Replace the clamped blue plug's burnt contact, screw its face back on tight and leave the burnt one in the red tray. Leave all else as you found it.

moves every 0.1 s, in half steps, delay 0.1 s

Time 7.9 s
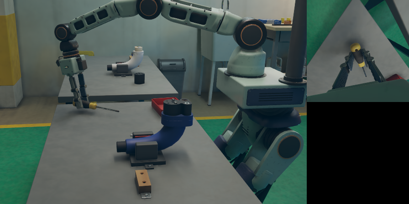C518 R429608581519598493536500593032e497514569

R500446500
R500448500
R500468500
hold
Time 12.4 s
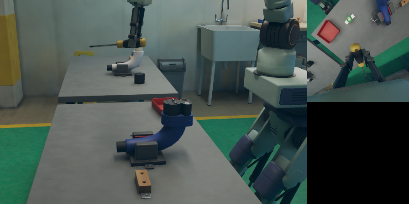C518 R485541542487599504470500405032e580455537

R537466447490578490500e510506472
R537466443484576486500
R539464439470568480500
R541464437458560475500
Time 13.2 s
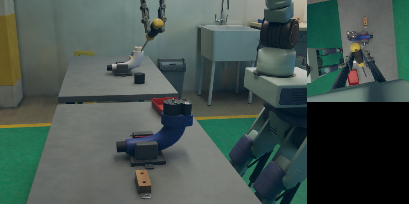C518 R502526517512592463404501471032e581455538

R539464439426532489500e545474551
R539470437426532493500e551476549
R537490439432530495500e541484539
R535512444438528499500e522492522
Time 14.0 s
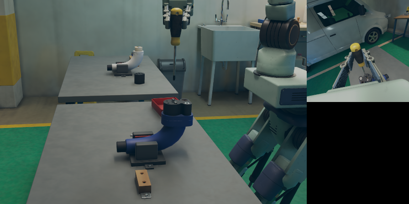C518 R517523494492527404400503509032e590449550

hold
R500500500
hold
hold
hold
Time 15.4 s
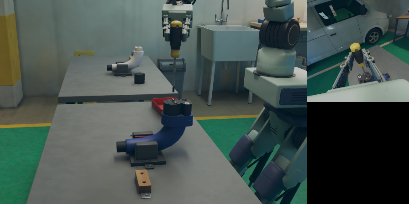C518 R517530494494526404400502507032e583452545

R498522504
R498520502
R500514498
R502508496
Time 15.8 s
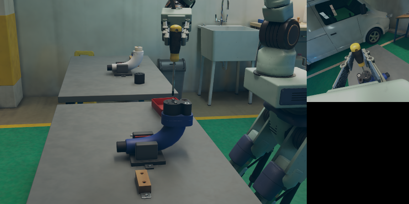C518 R516533494495526404400502506032e580454543

R500508498
R500508500500498500500
R500510500500494500500
R498512500502492500500
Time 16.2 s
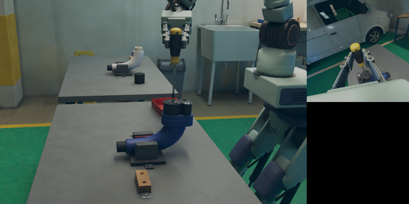C518 R517535494495526404400502505032e578455542

R498514500504490500500e480514482
R498514500504482500500e468522478
R496514498506474500500e456530479
R496514498504468500500
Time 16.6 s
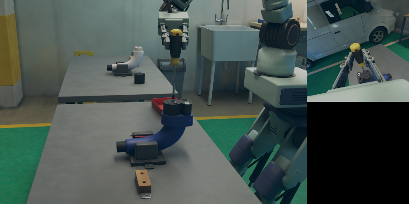C518 R516536494504526403400502496032e573458539

R498514498504468500500e452532493
R498514498504468500500e454528505
R498516498504468500500e456528511
R498516498504468500500e456528513
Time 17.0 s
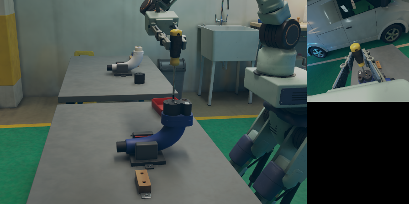C518 R516536494527526407404502472032e562464537

R498514498504472500500e462526513
R498510498502488498500e482510514
R500502498500504498500e504492518
R502492498e512486518
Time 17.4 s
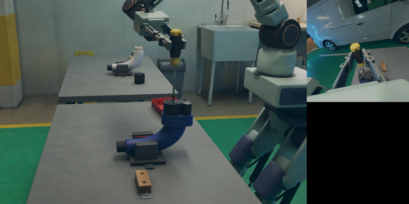C518 R515536494544526414411502455032e555469540

R502482496500504500500e514482518
R502472492500514498500e532468524
R504470488500530500500
R510478480500546502500
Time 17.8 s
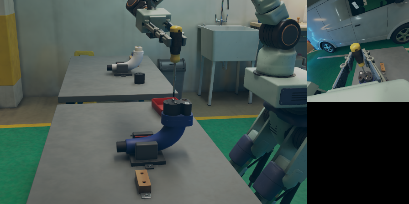C518 R515533493538526411408502461032e560464545

R512490472500558500500
R510496474500554500500
R508498482502542500500
R504500490502524498500
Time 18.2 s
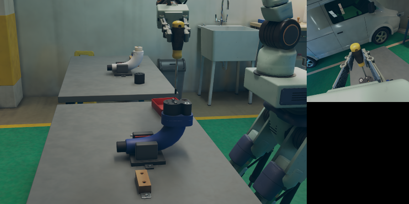C518 R517530487502525403400502498032e580453550

hold
R498500500500500500500
hold
hold
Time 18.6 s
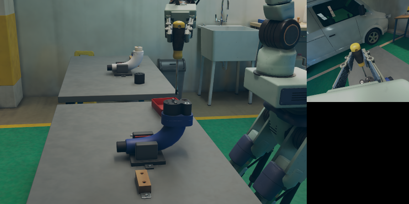C518 R518530486492526404400502509032e586450552

R498514504500496500500
R496526508500490502500
R496524504
R500514498
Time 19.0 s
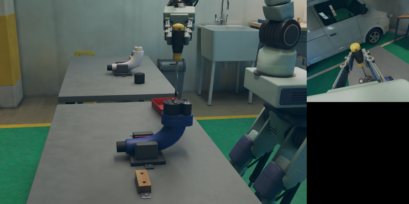C518 R518532487495526404400502506032e582452551

R502508496
R500508496
R500510498500498498500
R500510500500496500500
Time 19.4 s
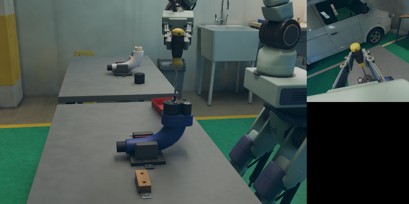C518 R517535486496526404400501505032e580453550

R498514502502494500500
R498514502504490500500
R498516500504482502500
R496516498506472502500
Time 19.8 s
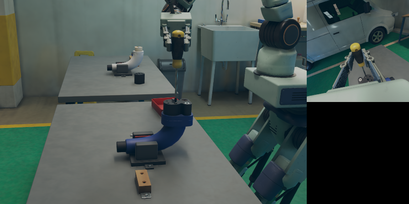C518 R518536487501525403400502499032e576454548

R494516498506468500500
R494516498504468500500
R498516500504468502500
R498516498504466502500
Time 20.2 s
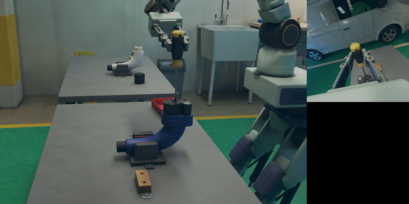C518 R517536486523526406403502477032e566460545

R496516498504468500500
R496516498504468500500
R498518498502468500500
R498518496502468500500e456540495
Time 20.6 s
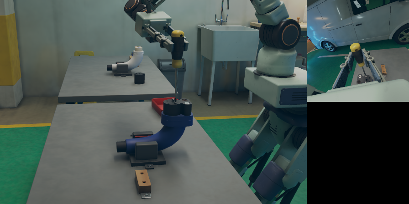C518 R516536486545527415412502453032e556468542

R498518496504468500500e458540505
R498516496502470500500e462538507
R498512498502486500500e480518512
R500504498500504498500e500494518
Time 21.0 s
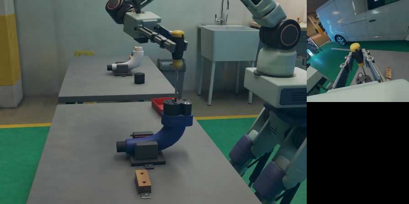C518 R516536486565527429426501433032e547476543

R502494498e508486518
R502482498e508488516
R500460498e508486520
R500450500e510482524
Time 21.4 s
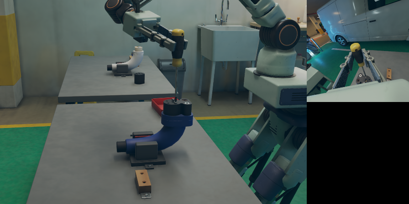C518 R516534486564526427424502434032e548475546

R500466502
R500488500
hold
hold
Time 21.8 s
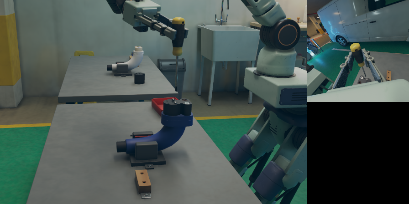C518 R516527486564527428424502434032e549472549

hold
R490492520508496508500e502496512
R479492540518492518500e502494518
R467522558528486530500e498500508
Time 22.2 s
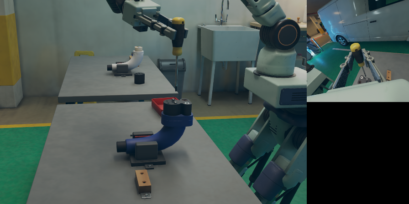C518 R515527487564529429425502433032e549472550

R463562565536482536500
R461590567539482539500
R463600569537482544500
R463602568537482544500
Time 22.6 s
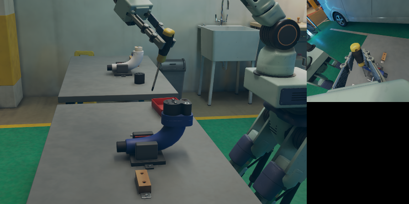C518 R507538501560560447433501426032e549472550

R461604569537480546500
R461602569535480548500
R461600571533482548500
R461600571531482550500
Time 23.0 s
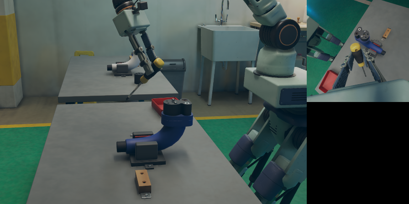C518 R499560515540588473444500417032e552470546

R461602569529480550500
R463602563527482550500
R467606556523484548500
R475600542519486540500
